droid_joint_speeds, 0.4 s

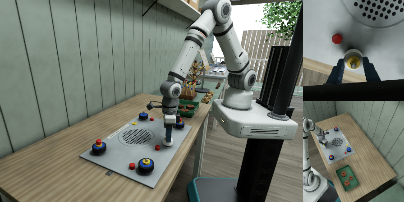R joints -32 36 115 0 29 32, 465 253 47, 0 -1 -100, 0 -100 1, 39. Torso joints 555. Base. Camera 525 928 448, 3 -95 -32, -100 -3 2

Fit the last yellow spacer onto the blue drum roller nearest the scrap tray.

[0.06, -0.11, -0.01, 0.00, 0.13, -0.06, 0.65, 0.000, 0.000, 0.000, 0.000]
